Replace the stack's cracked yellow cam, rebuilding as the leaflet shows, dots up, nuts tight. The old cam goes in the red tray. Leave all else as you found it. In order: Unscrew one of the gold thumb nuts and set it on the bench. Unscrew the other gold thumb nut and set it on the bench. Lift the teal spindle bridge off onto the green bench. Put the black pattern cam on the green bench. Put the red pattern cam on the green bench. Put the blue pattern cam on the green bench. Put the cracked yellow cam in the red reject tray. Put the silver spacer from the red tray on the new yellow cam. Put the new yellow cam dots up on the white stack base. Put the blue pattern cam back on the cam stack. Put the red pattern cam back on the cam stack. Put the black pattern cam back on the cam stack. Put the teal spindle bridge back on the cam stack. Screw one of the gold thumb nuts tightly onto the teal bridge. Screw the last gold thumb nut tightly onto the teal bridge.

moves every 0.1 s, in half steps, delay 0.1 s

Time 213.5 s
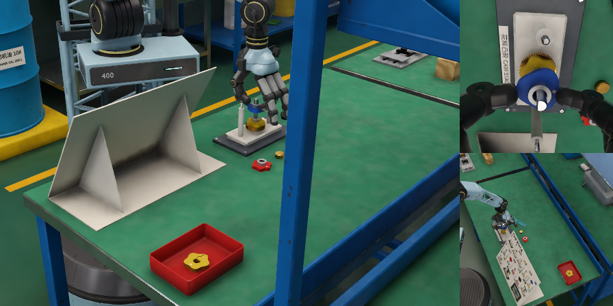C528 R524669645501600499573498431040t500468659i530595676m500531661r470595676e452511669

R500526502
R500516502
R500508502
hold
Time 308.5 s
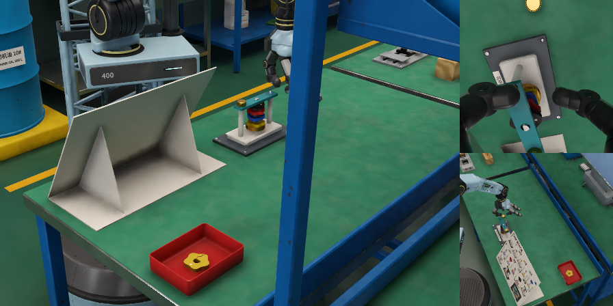C528 R545659653501600498558498418034t500470658i530623658m500527660r470624658e459511675

R570566543502414500500
R562574543500426498500r500502498
R550582536500444498500
R535580529500462498500
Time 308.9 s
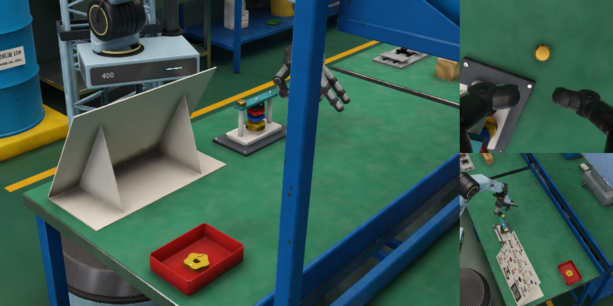C528 R559672662501600499593499464034t500470658i530625656m500527660r470623658e473522665

R521552517502482498500
hold
R498500500
hold
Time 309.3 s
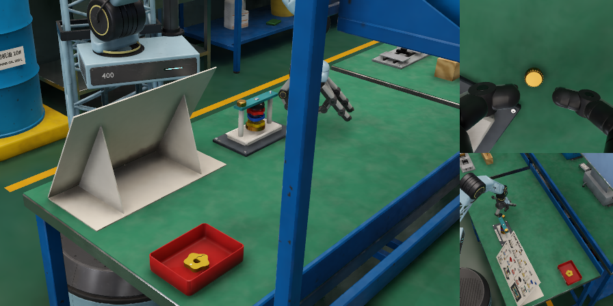C528 R563681665501600500597499476034t500470658i530625656m500527660r470623659e482529661

hold
hold
R498520498
R500542498
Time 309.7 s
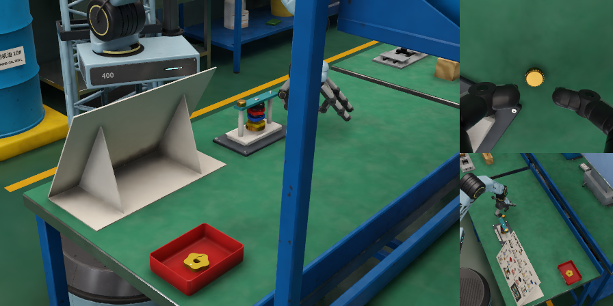C528 R563681665502600500597498475034t500470658i530625656m500527660r470623659e482528661

R500550498
R500540500e522522489
R498526498e514514491
R498518500e510510496
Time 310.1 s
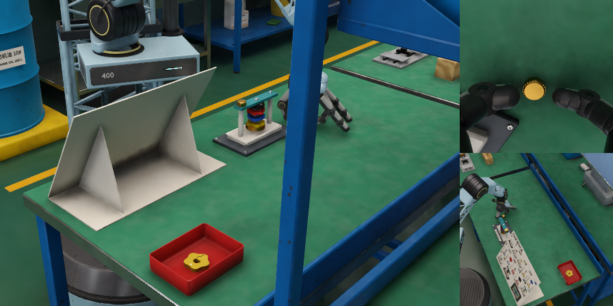C528 R563690665501600500597499475034t500470658i530625656m500527660r470623659e486533659

R500508500e506504500
Re502500502
hold
hold
Rt500501500m500499500r500502498
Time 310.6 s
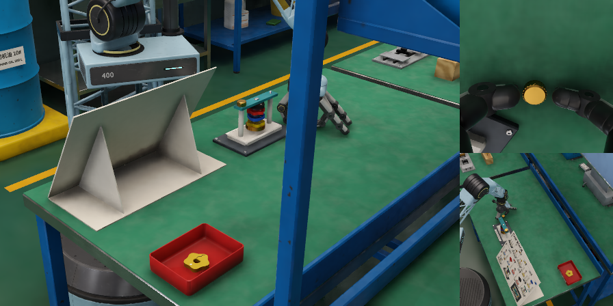C528 R563692664502600500597499475034t500470657i530625656m500527660r470623659e488534659

Rt500505500m500495500
Rt500508500m500492500
R500502500t500500501i500499501m500499500
Rt500502499i500497503m500497498r500501499
Rt500504498i500493506m500492496r500498502
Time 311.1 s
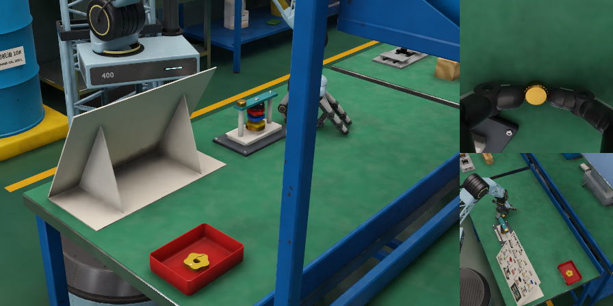C528 R563692665502600500597498475025t500475657i530625657m500523660r470622660e488534659

Rt500508497i500493506m500487494r500494505
Ri500492506r500492506
Ri500492506m500491497r500491507
Rt500506498i500492506m500492498r500492506
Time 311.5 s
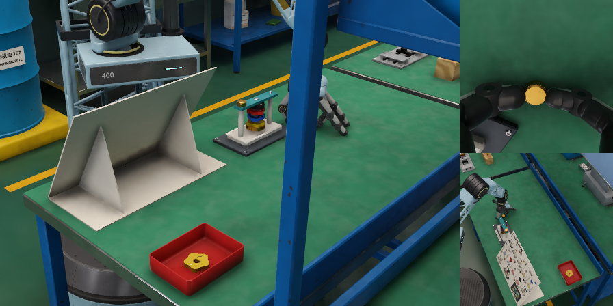C528 R563692664502600500597498475020t500476657i530617663m500519658r470616664e488534659

R498500500i500492505m500491497r500493505
R498494500500500502500t500507497i500492505m500489495
R498484500500498502500t500508496i500492505m500488494r500494504
R498470502500492504500t500509496i500492505m500487494r500495503
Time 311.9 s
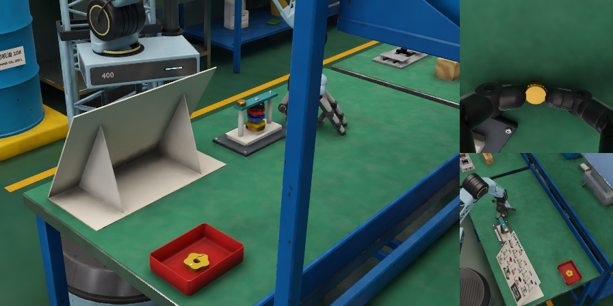C528 R563691664503600499597497475019t500477657i530610668m500519659r470611668e487533660

R500458502500480502500t500507498i500492505m500491497r500495503
R502442506500452500500t500504499i500492505m500495498r500495503
R502430508500422500500t500505498i500493504m500492497r500495503
R502426508500408502500t500506497i500496502m500491496e448490460
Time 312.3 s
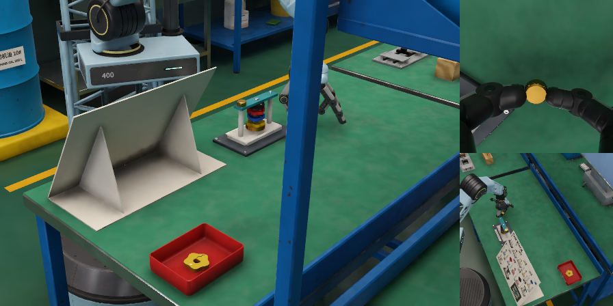C528 R563681666503600500600497499020t500477658i530600674m500520660r470605672e482530659

R498430508500406502500t500507497m500489495
R492434504502408500500t500508496i500499500m500487494r500498501
R484438503502408500500t500509495i500499500m500486493
R476442499502408500500i500498500
